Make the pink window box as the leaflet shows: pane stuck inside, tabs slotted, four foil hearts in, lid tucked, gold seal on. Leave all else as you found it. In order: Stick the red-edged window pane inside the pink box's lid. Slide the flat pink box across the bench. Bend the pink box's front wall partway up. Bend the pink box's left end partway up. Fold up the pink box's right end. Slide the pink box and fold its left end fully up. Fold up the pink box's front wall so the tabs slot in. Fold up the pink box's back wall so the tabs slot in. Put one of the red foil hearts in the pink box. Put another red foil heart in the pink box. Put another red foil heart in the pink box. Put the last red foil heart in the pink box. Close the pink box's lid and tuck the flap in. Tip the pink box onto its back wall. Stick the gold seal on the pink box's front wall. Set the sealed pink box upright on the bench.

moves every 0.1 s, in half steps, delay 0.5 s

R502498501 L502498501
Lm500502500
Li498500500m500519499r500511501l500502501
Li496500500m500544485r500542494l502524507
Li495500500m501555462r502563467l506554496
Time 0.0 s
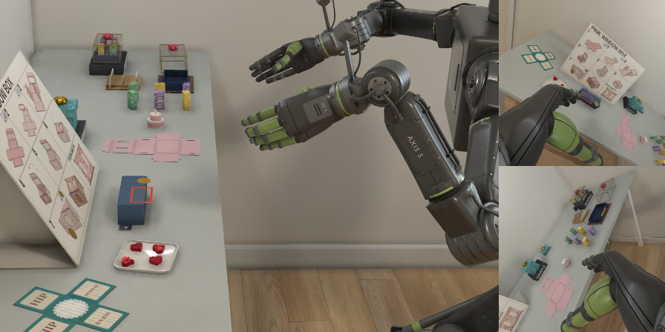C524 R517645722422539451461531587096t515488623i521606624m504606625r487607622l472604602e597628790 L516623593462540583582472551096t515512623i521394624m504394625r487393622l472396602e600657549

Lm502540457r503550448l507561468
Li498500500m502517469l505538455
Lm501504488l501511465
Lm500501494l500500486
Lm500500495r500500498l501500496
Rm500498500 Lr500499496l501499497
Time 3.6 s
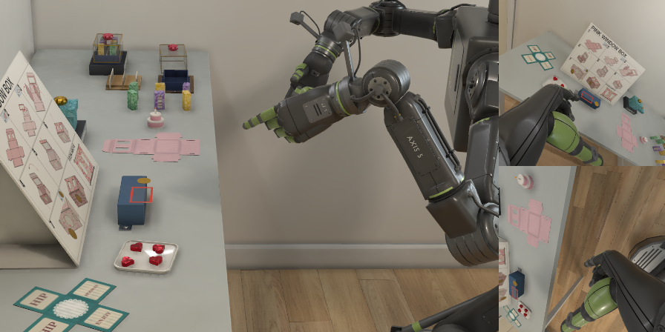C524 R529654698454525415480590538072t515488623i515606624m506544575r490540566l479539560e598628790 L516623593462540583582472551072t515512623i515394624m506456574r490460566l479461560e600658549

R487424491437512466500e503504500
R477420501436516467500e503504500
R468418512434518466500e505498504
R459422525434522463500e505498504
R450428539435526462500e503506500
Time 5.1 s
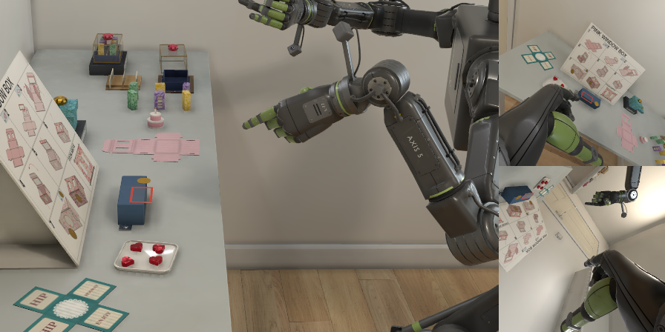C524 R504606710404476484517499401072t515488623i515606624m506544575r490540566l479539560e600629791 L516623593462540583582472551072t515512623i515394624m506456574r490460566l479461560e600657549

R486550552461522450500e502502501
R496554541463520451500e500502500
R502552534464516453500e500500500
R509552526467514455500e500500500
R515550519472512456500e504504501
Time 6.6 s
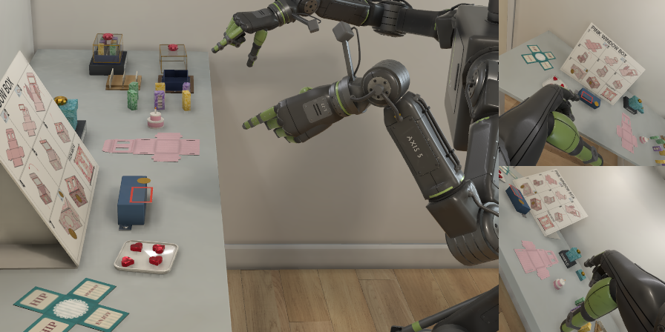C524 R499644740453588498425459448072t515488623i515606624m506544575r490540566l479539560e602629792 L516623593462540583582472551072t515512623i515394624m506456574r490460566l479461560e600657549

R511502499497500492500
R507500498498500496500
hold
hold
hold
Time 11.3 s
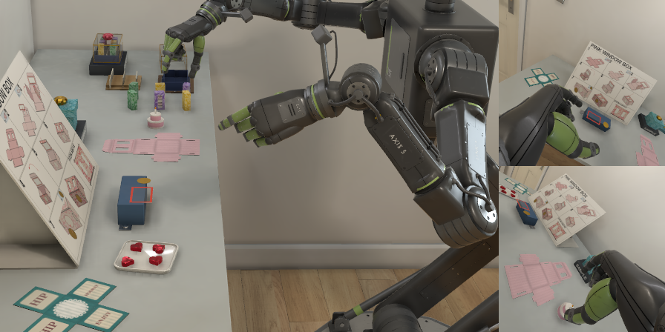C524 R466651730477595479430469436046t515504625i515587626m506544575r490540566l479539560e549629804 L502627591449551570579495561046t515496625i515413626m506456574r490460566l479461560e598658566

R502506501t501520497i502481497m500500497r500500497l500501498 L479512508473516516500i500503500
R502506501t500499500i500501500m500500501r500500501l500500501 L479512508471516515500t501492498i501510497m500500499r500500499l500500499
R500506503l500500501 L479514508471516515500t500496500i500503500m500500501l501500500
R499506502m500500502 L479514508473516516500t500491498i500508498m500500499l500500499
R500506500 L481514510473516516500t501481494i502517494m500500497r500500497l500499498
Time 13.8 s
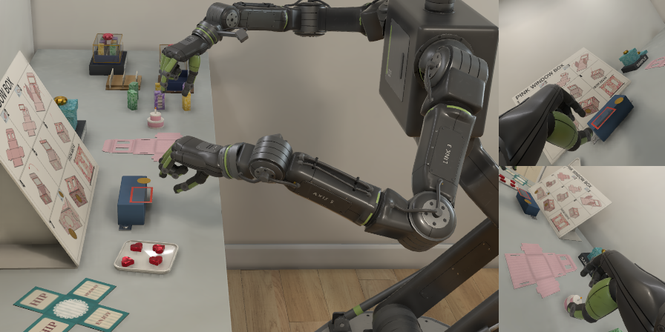C524 R464663731477595480429469436034t515513625i515580625m506544574r490540566l478539560e549634803 L470662601445579526572561466012t515472624i515435625m506456574r490460566l478461559e583666574

hold
L503496500
hold
L503496500
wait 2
L500508500506508511500
L497520497513514519500
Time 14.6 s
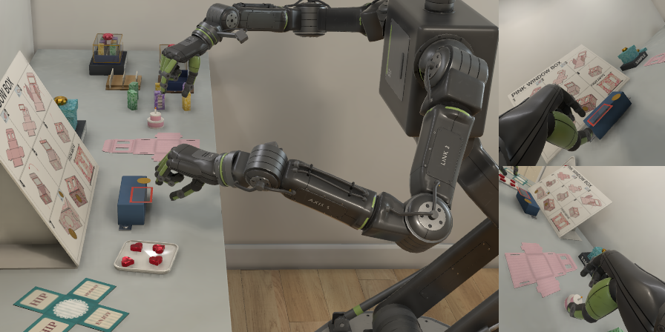C524 R464663731477595480429469437034t515513625i515580625m506544574r490540566l478539560e549634803 L469666602444579526572561467012t515472624i515435625m506456574r490460566l478461559e582667576

L494528495513516522500
L491526495513518522500
L493526496513518522500
L491522498513516522500
L485512508508510515500
L478502518
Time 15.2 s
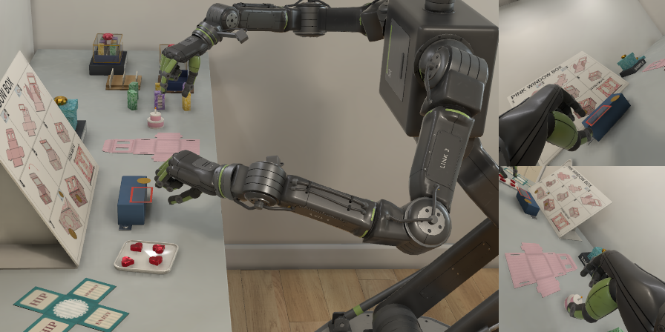C524 R464663731477595480429469437034t515513625i515580625m506544574r490540566l478539560e549634803 L468668601441574532565568466012t515472624i515435625m506456574r490460566l478461559e583670579

L478498518
L481498515
hold
hold
hold
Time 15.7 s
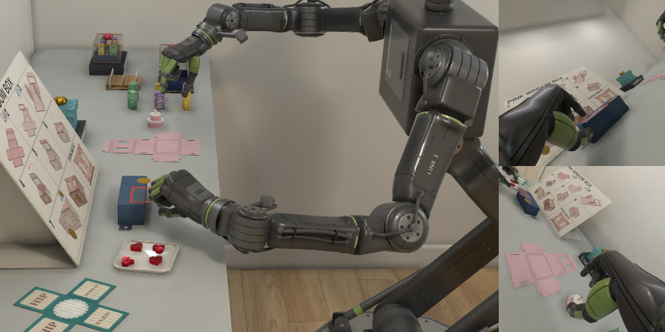C524 R464663731477595480429469437034t515513625i515580625m506544574r490540566l478539560e549634803 L465674602434557549546582467012t515472624i515435625m506456574r490460566l478461559e576677590

L502498501t500495500i500505500
hold
Lt500495500i500505500
Lt500496500i501505500
Lt500496500i501505500
L503496500t500496500i501505500
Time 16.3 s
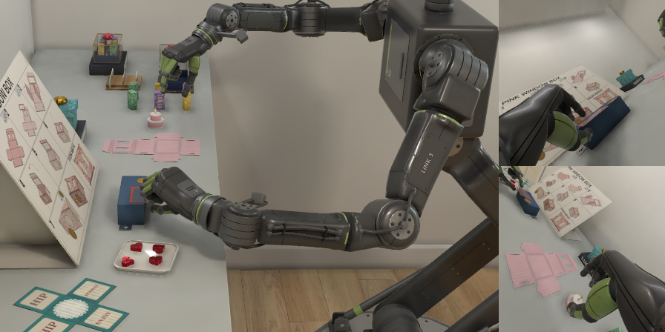C524 R464663731477595480429469437034t515513625i515580625m506544574r490540566l478539560e549634803 L461674605434557549546582466012t515472624i515435625m506456574r490460566l478461559e572676592

Lt500496500i500505500
Lt500496500i500505500
Lt500496500
Li501504499
Lt501491497i502510496m500500498r500500498l501500499
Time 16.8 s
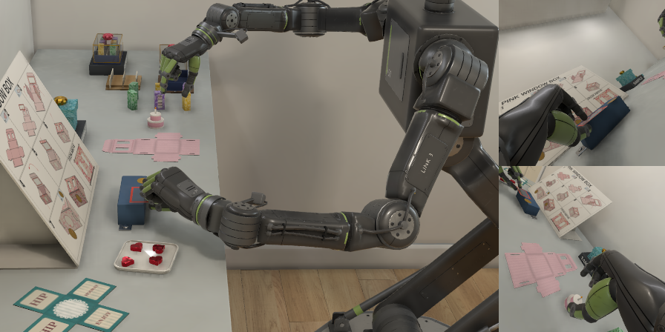C524 R464663731477595480429469437034t515513625i515580625m506544574r490540566l478539560e549634803 L461674605434557549546582466000t515465624i516443626m506456574r490460566l478461559e572677592

Lt502485494i503516493m500500497r500500497l501500497
Lt502483493i503517493m500500497
Lt502481493m500500497r500500497l501500497
Lm500500497r500500497
Lm500500497l500499498
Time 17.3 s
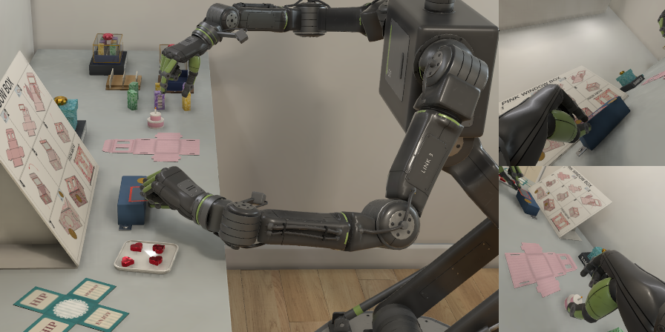C524 R464663731477595480429469437034t515513625i515580625m506544574r490540566l478539560e549634803 L461674605434557549546582466000t515462625i516447626m506456574r490460566l478461559e572677592

Lm500500497r500500497l500500498
hold
Lm500500497r500499497l500499498
L500494500
L500490500m500500497
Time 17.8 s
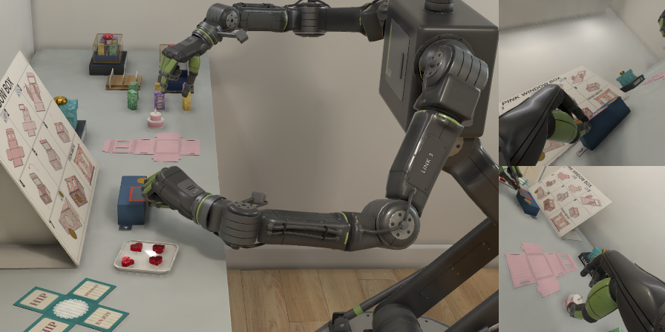C524 R464663731477595480429469437034t515513625i515580625m506544574r490540566l478539560e549634803 L461674605434557549546582466000t515461624i517449625m506456569r490460561l479461555e572677592

L500486500m500499498r499499499l500499499
L500482500
L497482500
L496480499m500499499r500499499l500499499
L498476499
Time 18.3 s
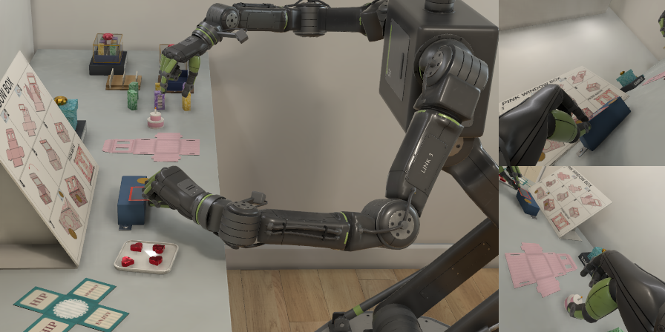C524 R464663731477595480429469437034t515513625i515580625m506544574r490540566l478539560e549634803 L461674605434557549546582466000t515461625i517449625m506456565r491459558l479459552e572676592

L500472500
L504468501
L510464501
L510472501
L506486500
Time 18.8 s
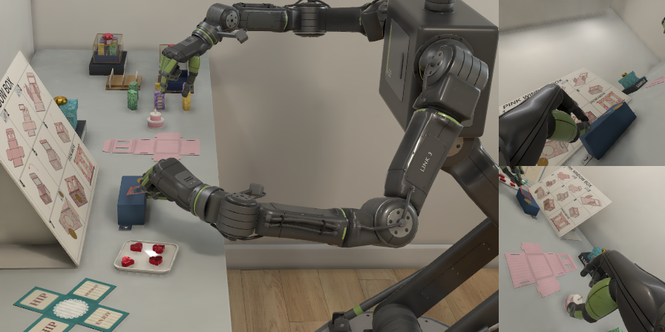C524 R464663731477595480429469437034t515513625i515580625m506544574r490540566l478539560e549634803 L460669605434557549546582466000t515460624i517449625m506455563r490458556l478458551e571675591

hold
hold
L500474518t503488495i502513495r500499500
L495454539t503490496i502510496
L490460560497500497500t503492497i502509497
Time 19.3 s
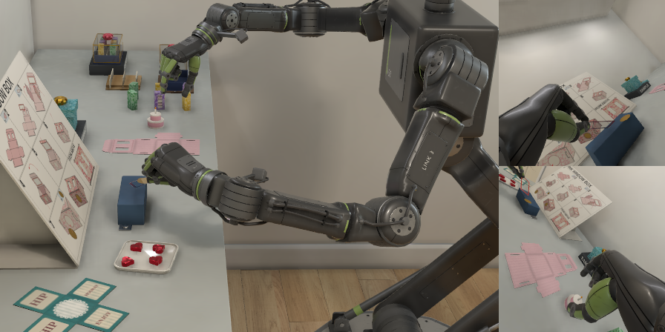C524 R464663731477595480429469437034t515513625i515580625m506544574r490540566l478539560e549634803 L461662605434557549546582466000t515459624i517449625m506454563r490458556l478458551e571673588

L486478576494500495500t502493498i501508497e483490501
L483490589495500493500t502494498i501507498e478490507
L482498596494502492500m500501501
L481500600494502492500t502494498i501506498l501501501
L481500600494502492500r500500501
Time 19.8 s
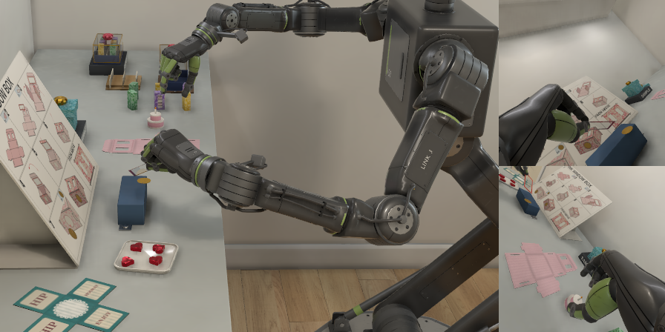C524 R464663731477595480429469437034t515513625i515580625m506544574r490540566l478539560e549634803 L460657609434557549546582466000t515459624i517449625m506454563r490457556l478458551e570672588

L482498602492502493500t502494498i500504498m500500501r500501501
L481500600492500493500r500501501l500500501
L481500600494500492500i500503499m500500502
L481500598494502492500i500502499r500500501
R501498498 L483502592494502492500t502493498
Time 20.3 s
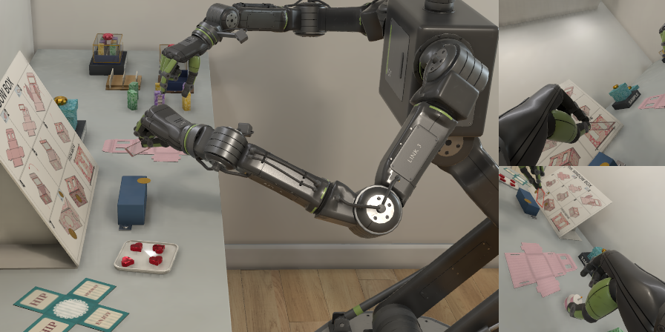C524 R464663731477595480429469437034t515513625i515580625m506544574r490540566l478539560e549634803 L454656635440565546552576461000t515460624i517450625m506455563r490457556l478458551e563670591

L484508585l500501501
L485514580498500499500
L488518574e479496548
L488518572e480490538
L487520569e480492544
